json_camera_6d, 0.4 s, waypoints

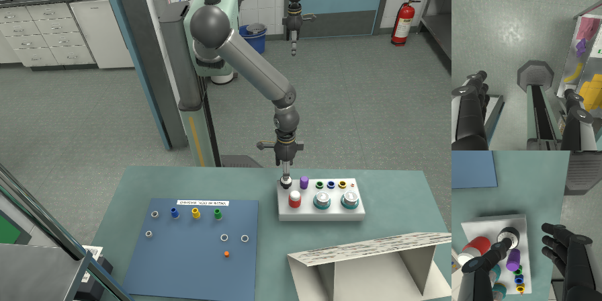R 212 67 1081, 12 70 71, 7 -72 69, 51, tips 0 -35 145, 23 33 147, 0 34 146, -23 34 146. L 322 -506 1442, 12 69 71, -12 72 -68, 126, tips 0 76 145, 23 -74 147, 0 -74 147, -23 -74 147. Base. Camera 945, -12 -69 -71
{"right": {"position": [0.212, 0.067, 1.081], "rotation": [-0.991, 0.033, 0.133, 0.069, -0.717, 0.694], "gripper": 0.051, "thumb": [0.000, -0.035, 0.145], "index": [0.023, 0.033, 0.147], "middle": [0.000, 0.034, 0.146], "ring": [-0.023, 0.034, 0.146]}, "left": {"position": [0.322, -0.506, 1.442], "rotation": [0.986, 0.005, -0.169, -0.121, 0.720, -0.684], "gripper": 0.126, "thumb": [0.000, 0.076, 0.145], "index": [0.023, -0.074, 0.147], "middle": [0.000, -0.074, 0.147], "ring": [-0.023, -0.074, 0.147]}, "base": [0.000, 0.000, 0.000]}

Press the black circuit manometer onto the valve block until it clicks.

{"right": {"position": [0.215, 0.077, 1.094], "rotation": [-0.991, 0.034, 0.133, 0.068, -0.721, 0.689], "gripper": 0.051, "thumb": [0.000, -0.035, 0.145], "index": [0.023, 0.033, 0.147], "middle": [0.000, 0.034, 0.146], "ring": [-0.023, 0.033, 0.146]}, "left": {"position": [0.322, -0.507, 1.443], "rotation": [0.986, 0.005, -0.169, -0.121, 0.720, -0.684], "gripper": 0.126, "thumb": [0.000, 0.076, 0.145], "index": [0.023, -0.074, 0.147], "middle": [0.000, -0.074, 0.147], "ring": [-0.023, -0.074, 0.147]}, "base": [0.000, 0.000, 0.000]}
